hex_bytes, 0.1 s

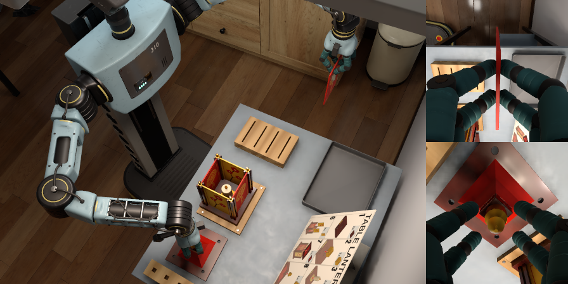R -200 1226 370, -1 100 1, -28 -1 96, 34, tips 18 -26 131, 19 25 131, -19 25 131, -19 -25 131. L 251 999 811, 0 100 0, 86 0 -50, 0, tips 19 7 130, 19 -6 130, -19 -6 130, -19 7 130. Base. Camera 1317, -10 86 50, 99 11 0

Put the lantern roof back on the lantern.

7F67F6865800800800AEE800800800800800800800800800800800800800800800800800800FFF800800800800800800800800800800800800800800800
